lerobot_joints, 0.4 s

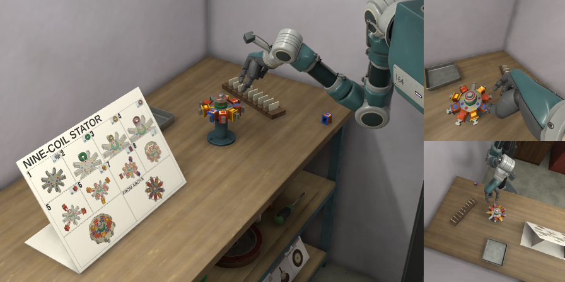R joints -13 14 35 136 -12 -98 79, 325 -466 987, 44 -11 -89, -21 -98 2, 20, tips 15 22 124, 15 72 125, 6 43 74, -10 40 66, -22 39 59. Torso joints 784. Base. Camera 895 1049 1858, -25 -80 -55, -95 30 -1
{"j1.pos": -12.7, "j2.pos": 13.8, "j3.pos": 34.7, "j4.pos": 135.8, "j5.pos": -12.0, "j6.pos": -97.9, "j7.pos": 78.5, "grip.pos": 21, "thumb_x.pos": 14.9, "thumb_y.pos": 22.4, "thumb_z.pos": 124.1, "index_x.pos": 15.1, "index_y.pos": 71.5, "index_z.pos": 125.4, "middle_x.pos": 6.3, "middle_y.pos": 43.1, "middle_z.pos": 73.9, "ring_x.pos": -9.5, "ring_y.pos": 39.9, "ring_z.pos": 65.8, "little_x.pos": -21.7, "little_y.pos": 39.4, "little_z.pos": 59.3, "t1.pos": 783.6, "forward.pos": 0.0, "left.pos": 0.0, "turn_left.pos": 0.0}

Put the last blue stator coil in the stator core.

{"j1.pos": -23.0, "j2.pos": 16.1, "j3.pos": 48.5, "j4.pos": 137.4, "j5.pos": 12.8, "j6.pos": -87.0, "j7.pos": 64.2, "grip.pos": 21, "thumb_x.pos": 15.0, "thumb_y.pos": 22.0, "thumb_z.pos": 124.0, "index_x.pos": 14.9, "index_y.pos": 72.2, "index_z.pos": 124.7, "middle_x.pos": 6.2, "middle_y.pos": 43.1, "middle_z.pos": 74.0, "ring_x.pos": -9.6, "ring_y.pos": 39.9, "ring_z.pos": 65.8, "little_x.pos": -21.6, "little_y.pos": 39.4, "little_z.pos": 59.3, "t1.pos": 783.6, "forward.pos": 0.0, "left.pos": 0.0, "turn_left.pos": 0.0}
